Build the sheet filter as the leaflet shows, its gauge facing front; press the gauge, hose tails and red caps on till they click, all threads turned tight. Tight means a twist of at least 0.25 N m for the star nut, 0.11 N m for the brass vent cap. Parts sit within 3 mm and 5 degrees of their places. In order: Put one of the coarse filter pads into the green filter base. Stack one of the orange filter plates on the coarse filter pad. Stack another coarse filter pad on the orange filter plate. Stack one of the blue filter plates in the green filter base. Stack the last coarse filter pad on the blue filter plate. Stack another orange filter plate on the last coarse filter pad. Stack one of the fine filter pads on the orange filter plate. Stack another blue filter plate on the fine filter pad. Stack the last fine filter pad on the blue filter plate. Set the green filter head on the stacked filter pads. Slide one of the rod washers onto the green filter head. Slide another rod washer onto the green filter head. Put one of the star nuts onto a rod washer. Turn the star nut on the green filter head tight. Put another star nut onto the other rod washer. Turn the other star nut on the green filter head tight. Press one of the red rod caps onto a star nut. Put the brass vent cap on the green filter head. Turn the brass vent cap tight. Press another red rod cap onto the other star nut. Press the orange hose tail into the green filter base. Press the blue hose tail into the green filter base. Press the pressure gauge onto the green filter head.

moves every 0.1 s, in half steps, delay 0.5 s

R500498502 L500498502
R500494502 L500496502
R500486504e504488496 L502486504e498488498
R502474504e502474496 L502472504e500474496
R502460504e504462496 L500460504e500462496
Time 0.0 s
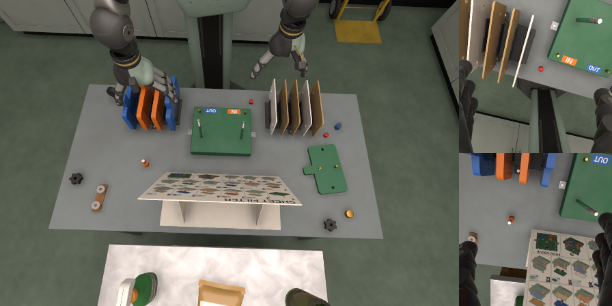C568 R445650352500600501598500521126t500425645i523574647m500574647r477574647e392569403 L539650376499600499402499479126t500576645i523426647m500426647r477426647e587563435

R502450504e506456498 L500452502e496458498
R500446502e508454500 L500448502e496456500
R500452502e506456498 L502452502e496458498
R500458502e504460496 L502458504e498460496
R502458502e504460496 L500458502e498460496
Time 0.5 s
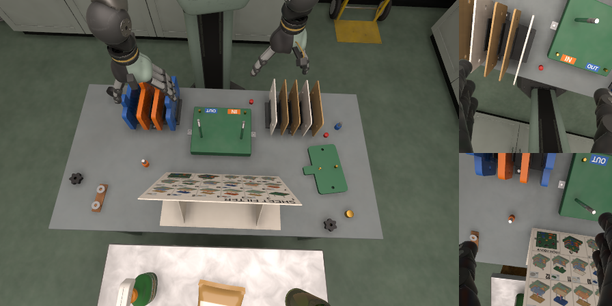C568 R445646352500600501598500521126t500425645i523574647m500574647r477574647e392566403 L539645376499600500402499479126t500576645i523426647m500426647r477426647e586560435

R502458502e504458496 L500458502e498460496
R500458504e504458496 L500458504e498460496
R500458504e504460496 L500458504e498460498
R500458504e504462496 L500458504e498462498
R500460502e504462496 L502460502e498462496
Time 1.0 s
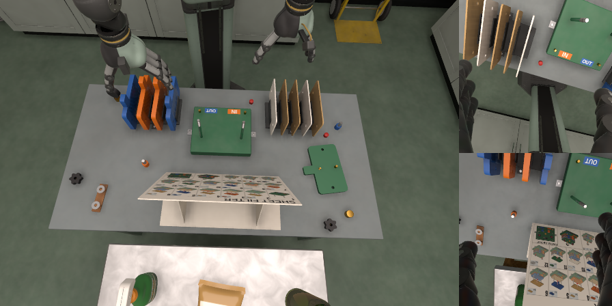C568 R445633352500600501598500521126t500425645i523574647m500574647r477574647e392554403 L539633376499600500402499479126t500576645i523426647m500426647r477426647e586548436

R502460502e504460496 L502460502e498462496
R502458502e504460496 L500460502e498462496
R500458504e504460496 L500458504e498460496
R500460504e502460496 L500460504e500460496
R500470504e500466492 L500470504e502466492
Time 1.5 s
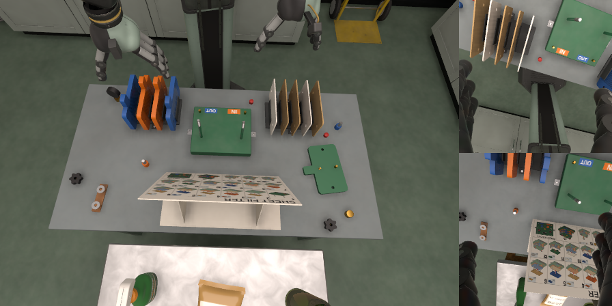C568 R445622352500600501598500521126t500425645i523574647m500574647r477574647e392543403 L539621376499600500402499479126t500576645i523426647m500426647r477426647e586537436

R502482502e502478492 L502482502e500478492
R502494502
hold
L500498502
hold
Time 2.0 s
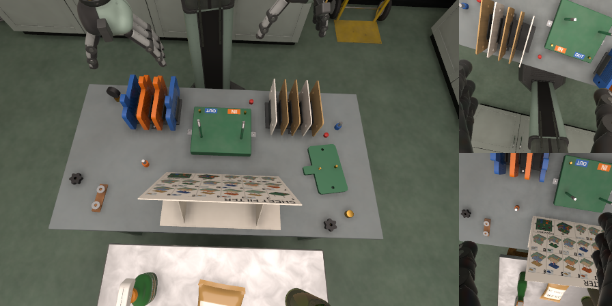C568 R445611352500600501598500521126t500425645i523574647m500574647r477574647e392532403 L539611376499600499402499479126t500576645i523426647m500426647r477426647e586526436

hold
B499502496
B495508484
B490516466
B486523451
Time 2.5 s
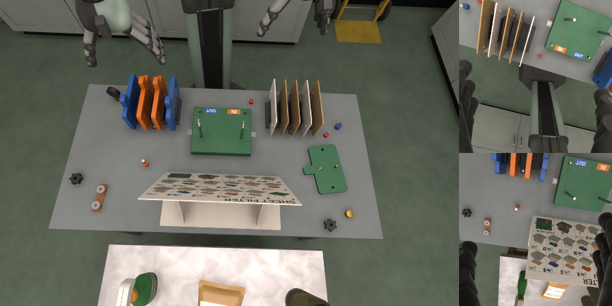C568 R445610351500600501598500521126t500425645i523574647m500574647r477574647e392529403 L539610375499600500402499479126t500576645i523426647m500426647r477426647e587523435

B484527444
B484528442
B486525449
B489518462
B494509480
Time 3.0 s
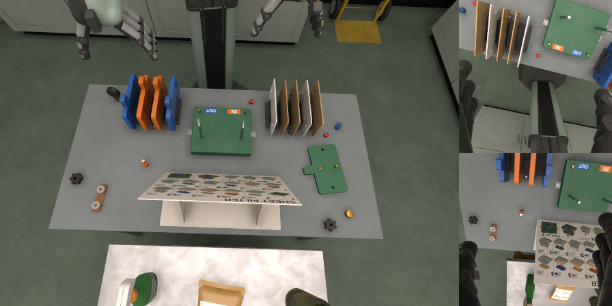C568 R439610358500600502599500514126t500425645i523574647m500574647r477574647e390529411 L535610375499600500401499486126t500576645i523426647m500426647r477426647e587523433

hold
hold
hold
hold
hold
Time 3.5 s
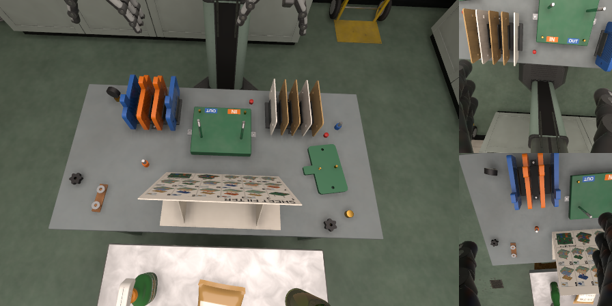C568 R430609379500600501600500496126t500425645i523574647m500574647r477574647e390529440 L527609379499600500400499503126t500576645i523426647m500426647r477426647e587523424

hold
hold
hold
hold
hold
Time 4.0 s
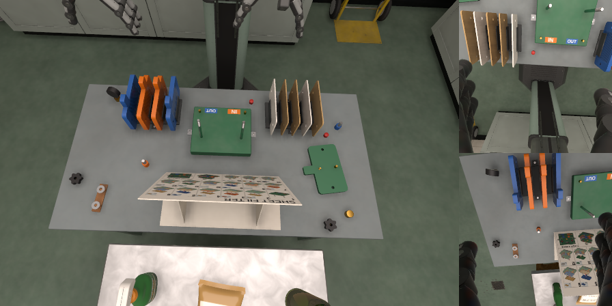C568 R428610378500600501600500496126t500425645i523574647m500574647r477574647e390529441 L525610378499600500400499504126t500576645i523426647m500426647r477426647e586523424

E510493
E529479
E546467
E547467
hold
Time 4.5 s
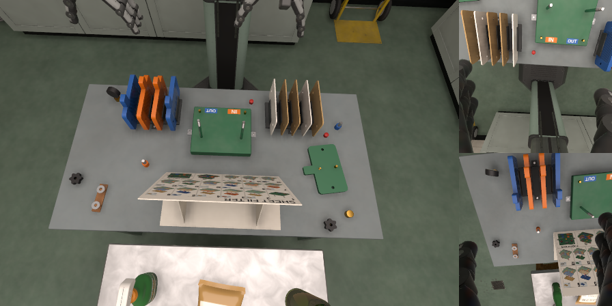C568 R429610378500600501600500496126t500425645i523574647m500574647r477574647e390529441 L526610378499600500400499504126t500576645i523426647m500426647r477426647e587523424

hold
hold
hold
hold
hold
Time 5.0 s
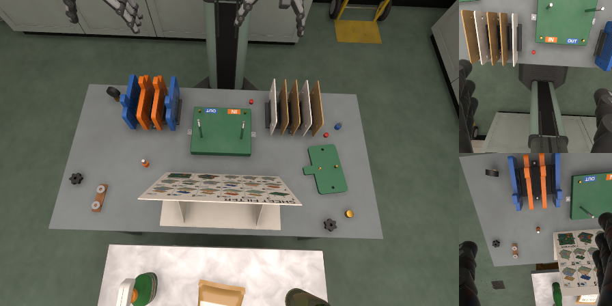C568 R429610378500600501600500496126t500425645i523574647m500574647r477574647e390529441 L526609378499600500400499504126t500576645i523426647m500426647r477426647e587523424

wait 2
L502500502500498500500
L504502500500492500500
L504506498500486502500
L506510498500480502500
L508514496500472502500
L510516493500466502500
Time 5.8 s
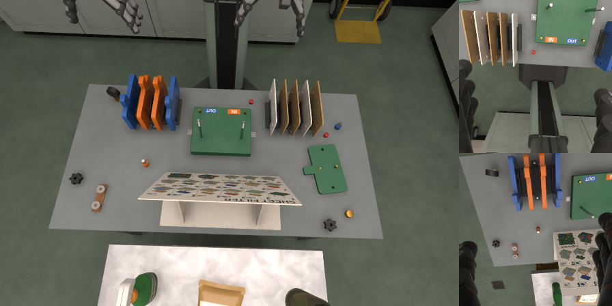C568 R429610378500600501600500496126t500425645i523574647m500574647r477574647e390529441 L526609378499600500400499504126t500576645i523426647m500426647r477426647e587523424

L510518491500460502500
L511522489500456502500
L511526489500450502500
L513530487500444502500
L517532487500440502500
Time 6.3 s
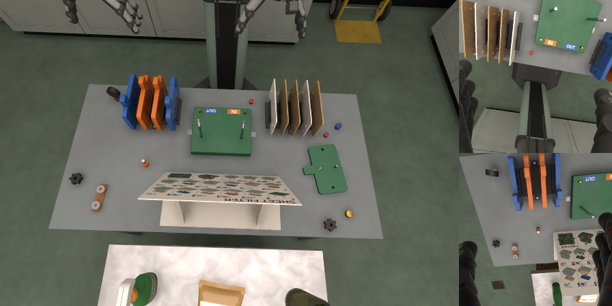C568 R429610378500600501600500496126t500425645i523574647m500574647r477574647e390529441 L527612377498600500401498488126t500576645i523426647m500426647r477426647e588525422

L519534489502436502500
L519536489502434500500
L521538489502430500500e511528485
L521540489502428502500
L522540491502426502500
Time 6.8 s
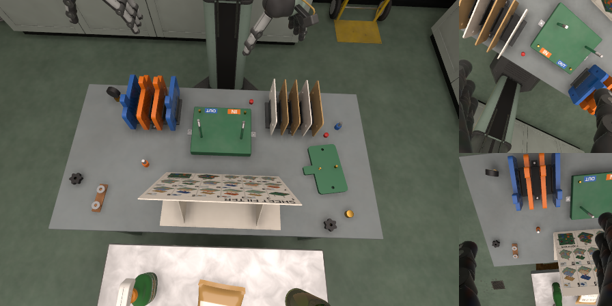C568 R429610378500600501600500496126t500425645i523574647m500574647r477574647e390529441 L529619373496600500416497446126t500576645i523426647m500426647r477426647e592532418

L526542493502424500500
L528544493502424500500
L526544495502426500500
L526544497502426500500
L528544499504426498500
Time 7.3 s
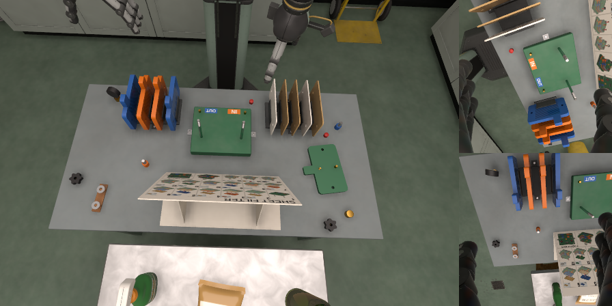C568 R429610378500600501600500496126t500425645i523574647m500574647r477574647e390529441 L535629369495600500466498406126t500576645i523426647m500426647r477426647e597540414

L530544498504428498500
L528542499502432498500
L526540503500436498500
L526536503500440498500
L524532505502444498500
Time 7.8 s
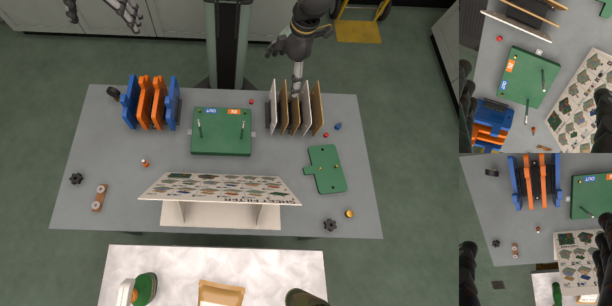C568 R429610378500600501600500496126t500425645i523574647m500574647r477574647e390529441 L542642367495600499536501407126t500576645i523426647m500426647r477426647e603551411

L522530505502448498500
L520528505500454498500
L518524505500460498500
L516520505500468498500
L514516505500472498500
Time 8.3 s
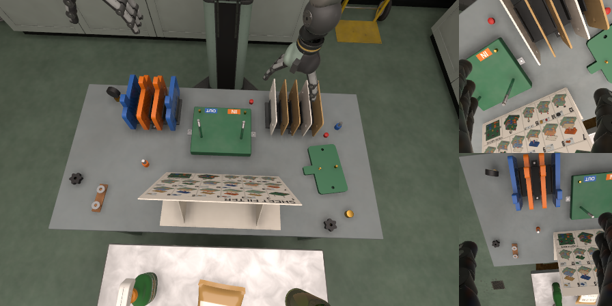C568 R429610378500600501600500496126t500425645i523574647m500574647r477574647e390529441 L550654366497600499585502447126t500576645i523426647m500426647r477426647e608560410

L510512505500478498500
L506506504500486498500
hold
hold
L500500502500500500500
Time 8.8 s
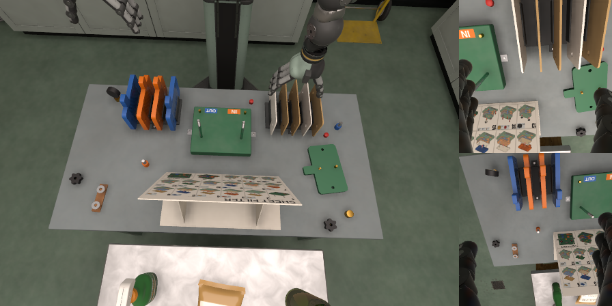C568 R429610378500600501600500496126t500425645i523574647m500574647r477574647e390529441 L555661367499600500599501485126t500576645i523426647m500426647r477426647e611566410

hold
L500504504t500497500i500503500m500503500r500503500
L500522502t500494500i500506500m500506500r500506500e494500494
L500544502t500491500i500509500m500509500r500509500e491510490
L498562500498500502500t500490500i500510500m500510500r500510500e489526487
L498572500t500490500i500510500m500510500r500510500
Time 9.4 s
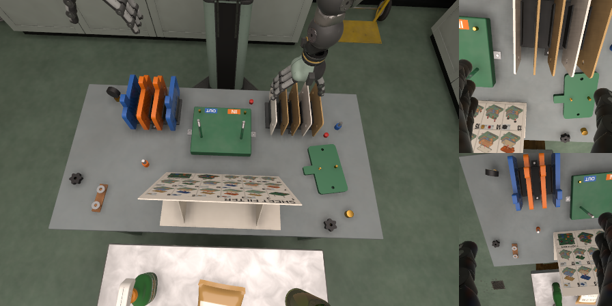C568 R429610378500600501600500496126t500425645i523574647m500574647r477574647e390529441 L557663367500600500600500497126t500576645i523426647m500426647r477426647e611568410

L500572502t500492500i500511500m500511500r500511500
L500566502t500493500i500511500m500511500r500511500
L500554504t500494500i500511500m500511500r500511500
L500538502t500494500i500511500m500511500r500511500
L500520502t500493500i500511500m500511500r500511500
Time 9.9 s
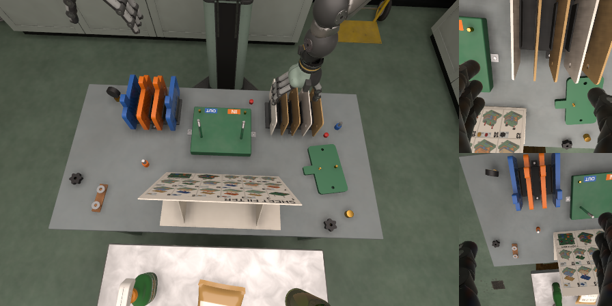C568 R429610378500600501600500496126t500425645i523574647m500574647r477574647e390529441 L556672367500600500600500497114t500567645i523435647m500435647r477435647e610570408

Lt500492499i500511500m500511500r500511500
Lt500491499i500512500m500512500r500512500
Lt500490500i500512500m500512500r500512500
Lt500490500i500512500m500512500r500512500
Lt500490500i500512500m500512500r500512500
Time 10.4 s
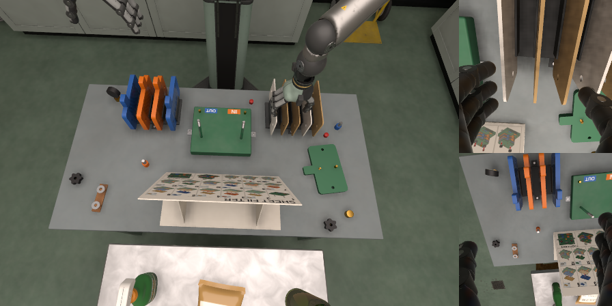C568 R429610378500600501600500496126t500425645i523574647m500574647r477574647e390529441 L556689367500600500600500497088t500557646i523451647m500451647r477451647e608580406

L500496504t500490500i500512500m500512500r500512500
Lt500490500i500507500m500507500r500507500
Lt500489500i500506500m500506500r500506500
Lt500488500i500504500m500504500r500504500
Lt500487500
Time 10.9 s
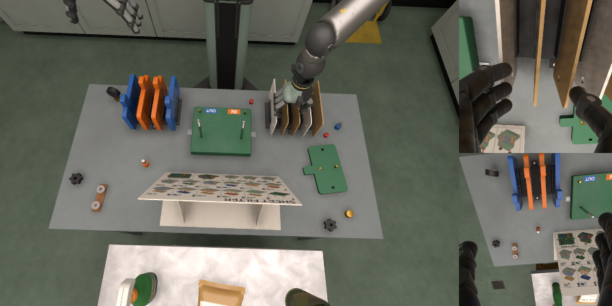C568 R429610378500600501600500496126t500425645i523574647m500574647r477574647e390529441 L556690367500600499600500497060t500546645i523468647m500468647r477468647e608580406

hold
Lt500491497i500506498m500506498r500506498
R498498504 Lt500498500i500501500m500501500r500501500
R494496504 Lt500497500
R490492505498500498500 Lt500492498i500503499m500503499r500503499
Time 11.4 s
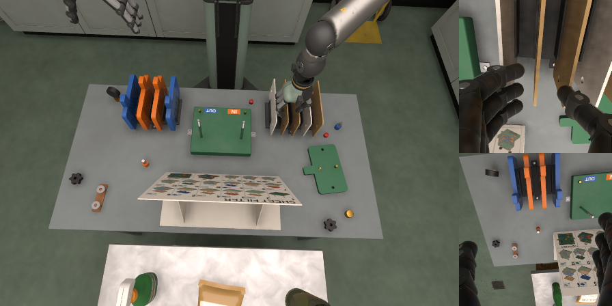C568 R429610378500600501600500496126t500425645i523574647m500574647r477574647e390529441 L556689367499600499600500497034t500532645i523480647m500480647r477480647e608580406

R486490507 Lt500498500i500498500m500498500r500498500
R480490509498498498500e495494514 Li500499500m500499500r500499500
R477486511496498498500e493492522
R473484511496498496500e487496527
R471484514496498496500e485500527
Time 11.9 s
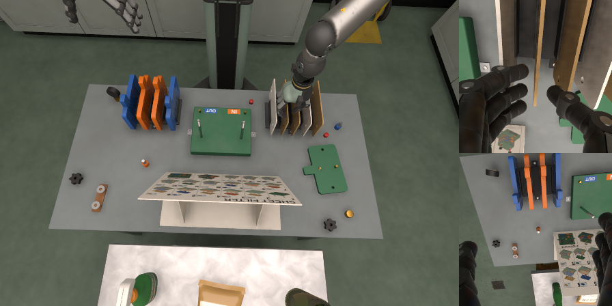C568 R428610378500600501600500496126t500425645i523574647m500574647r477574647e389529442 L556689367499600499600500497021t500522645i523483647m500483647r477483647e608580406

R467482516496498496500e484500531
R465482518496496494500e482500537
R463480520494496492500e478502541
R463482524494496492500e476506545
R465484526494494492500e476508545
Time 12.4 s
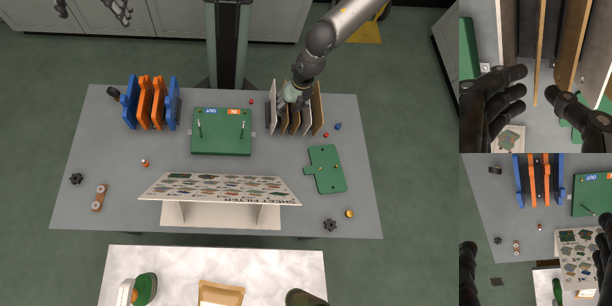C568 R423607380503600498600497497126t500425645i523574647m500574647r477574647e386529448 L556689367499600499600501497019t500519644i523483646m500483646r477483646e608580406

R467486526491492490500e474512547
R467488528491490488500e473518549
R471490530491490486500e475522549
R475492529489488485500e475526549
R479494529487486485500e473532549
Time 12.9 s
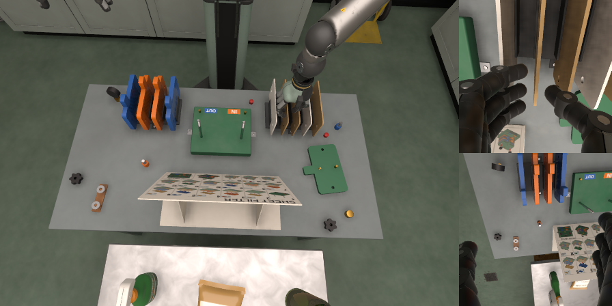C568 R413602384509599493600491501126t500425645i523574647m500574647r477574647e379530460 L556689367499600499600501497019t500519644i523483646m500483646r477483646e608580406

R487498529487484485500e472538544
R493502526487480483500e472544540
R501504524485478483500e474548535
R509506522483476481500e474554533
R517506519483474481500e475556525
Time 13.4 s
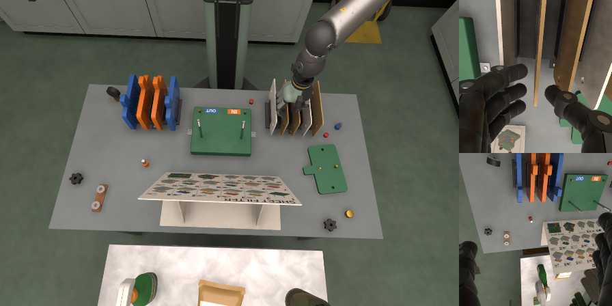C568 R405599391523596486597479512126t500425645i523574647m500574647r477574647e371536475 L556689367499600499600500497019t500519644i523483646m500483646r477483646e608580406

R525506517481472481500e477558517
R533506514479468481500e479562511
R541504512477466481500e480564503
R549502509475464481500e484562493
R558498507473460481500e483562485 L502498502
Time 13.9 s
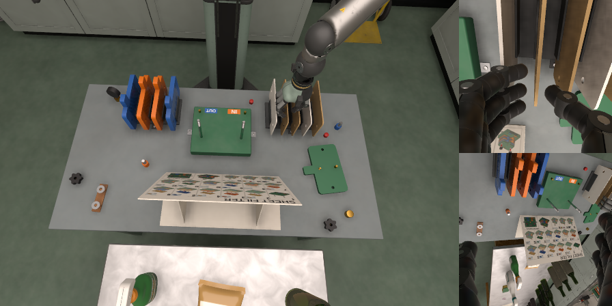C568 R404600397542588479588466534126t500425645i523574647m500574647r477574647e363549487 L556689367500600499600500497019t500519644i523483646m500483646r477483646e608580406

R562498505475460481500e486562469
R566504497477464481500e488566457
R567518480483472481500
R566536461495482482500e498574418
R569552446505488484500e507572400
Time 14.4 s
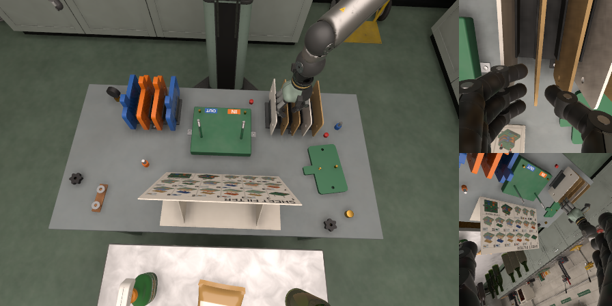C568 R414601400564574479565462565126t500425645i523574647m500574647r477574647e357567489 L556689367500600499600500497019t500519644i523483646m500483646r477483646e608580406

R577556442509490489500e516558391
R583558450510490495500e522544393
R594558457510488501500e532530390
R596558465510488507500e540520392
R597558471509488514500e547506393
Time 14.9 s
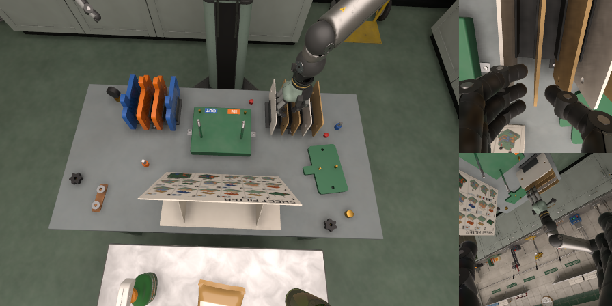C568 R431605396581558489536465586126t500425645i523574647m500574647r477574647e355585476 L556689368500600499600500497019t500519644i523483646m500483646r477483646e608580406

R591556479505486518500e553500401
R587556485503486520500e555486405
R579558488503486524500e561476411
R568558490501488528500e566476418
R556556493498490530500e564474427
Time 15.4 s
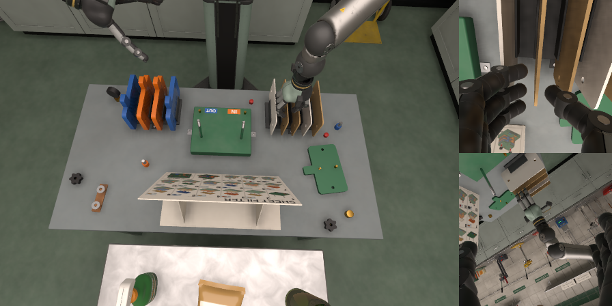C568 R455621382583556505525455586126t500425645i523574647m500574647r477574647e362596447 L556689367500600499600500497019t500519644i523483646m500483646r477483646e608580406

R546554494496490532500e567464434
R534554490496492532500e567462440
R521550489494494532500e564462451
R511546487492494532500e562462457
R505540484490496533500e564458463
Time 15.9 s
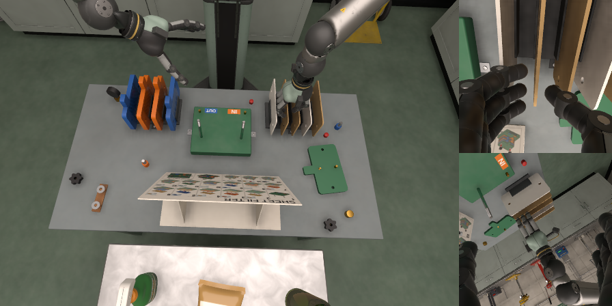C568 R477638378568571518522457587126t500425645i523574647m500574647r477574647e378592423 L556689367500600499600500497019t500519644i523483646m500483646r477483646e608580406

R497534482490496531500e562462469
R491530482489496529500e555466475
R489522481487496527500e553466479
R485518481487498527500e551472481
R483512481489498523500e545474486
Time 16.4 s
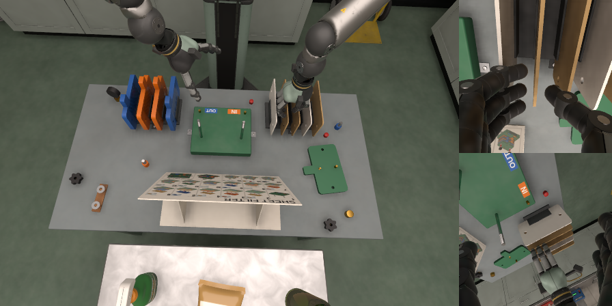C568 R485653375543589518526469591126t500425645i523574647m500574647r477574647e396582408 L557689367500600499600500497019t500519644i523483646m500483646r477483646e608580406

R485508481489498521500e538476490
R485506483491498516500e536480492
R485502487493500514500e528482495
R487500489493500512500
R492500492494498508500
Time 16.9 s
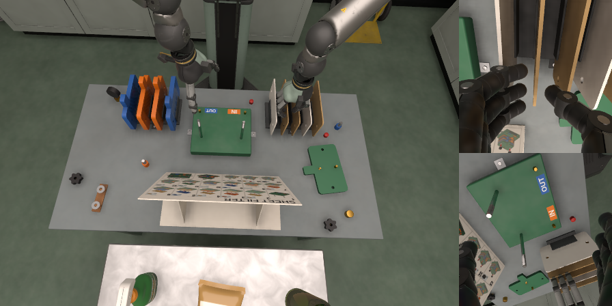C568 R482661369517598509529486595126t500425645i523574647m500574647r477574647e410573402 L557689367499600499600501497019t500519644i523483646m500483646r477483646e608580406

R494500496
R496498500498500502500
hold
hold
hold
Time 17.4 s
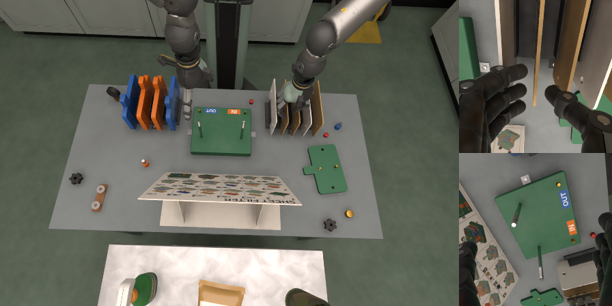C568 R478663363502600501529498596126t500425645i523574647m500574647r477574647e417567401 L557689367499600499600501497019t500519644i523483646m500483646r477483646e608580406

hold
R498498504
R498496506
hold
hold
L500512502
